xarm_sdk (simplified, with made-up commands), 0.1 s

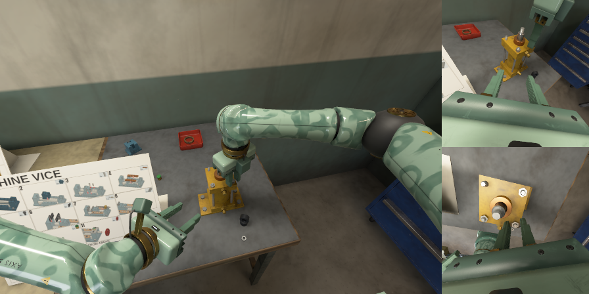R 450 -128 165, 0 -1 -100, 43 -90 0, 21. L 368 16 173, 62 -62 -49, -71 -70 0, 48. Base. Head -13 44. Camera 127 -18 621, 71 -16 -69, -22 -98 0
right.set_servo_cartesian([449.9, -128.0, 164.7, 179.8, 0.3, 25.3])
right.set_gripper_position(164)
left.set_servo_cartesian([367.8, 16.0, 173.0, -179.9, -61.0, -45.3])
left.set_gripper_position(371)
base.move(0.0, 0.0, 0.0)
head.move(-12.7, 43.5)

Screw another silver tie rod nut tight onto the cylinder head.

right.set_servo_cartesian([449.6, -127.4, 164.7, 179.8, 0.3, 53.4])
left.set_servo_cartesian([368.0, 15.7, 173.0, -179.9, -61.0, -45.3])
